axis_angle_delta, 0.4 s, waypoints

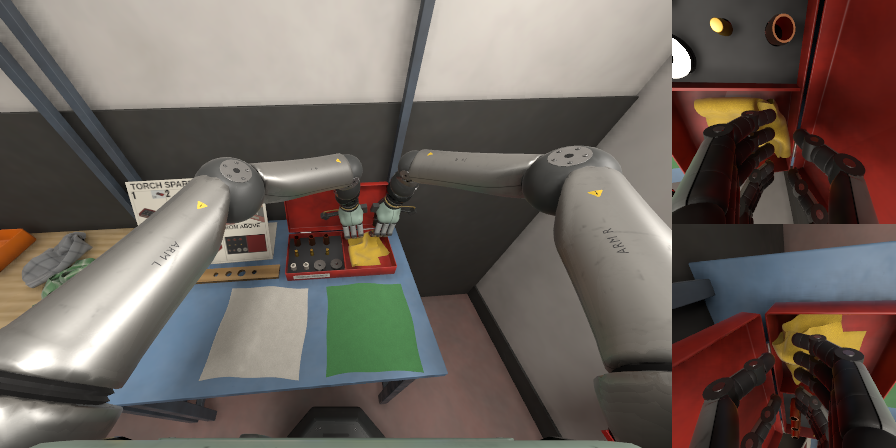R 703 -149 82, 18 19 -96, -98 -8 -20, 20, tips 0 -20 145, 23 18 147, 0 18 146, -23 18 147. L 695 -64 84, 22 -15 -97, 98 7 21, 20, tips 0 20 145, 23 -18 146, 0 -18 146, -23 -18 147. Base. Head 0 45. Camera 139 -2 672, 70 0 -71, 0 -100 0

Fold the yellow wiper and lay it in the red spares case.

right position: -6.8 -2.4 6.7; rotation: -0.63 0.77 -0.09 4.4; gripper: 2.0; thumb: 0.0 0.0 0.0; index: 0.0 0.0 0.0; middle: 0.0 0.0 0.0; ring: 0.0 0.1 0.0
left position: -7.1 1.4 6.7; rotation: 0.36 0.92 0.15 3.8; gripper: 2.1; thumb: 0.0 0.0 -0.1; index: 0.0 0.0 0.0; middle: 0.0 0.0 0.0; ring: 0.0 -0.1 0.0
base: 0.0 0.0 0.0
